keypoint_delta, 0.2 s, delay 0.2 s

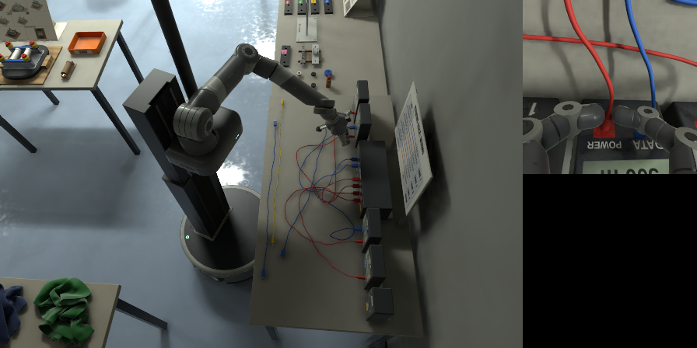R 299 1461 1066, 47 88 5, 1 -7 100, 7, tips 0 -18 158, 30 122 159, 0 12 161, -30 126 155. Base. Camera 1507, -7 86 51, 100 8 0

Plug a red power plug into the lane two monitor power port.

R500506500500501492500500509t500497500i500502498m500506500r500499501 B500500500
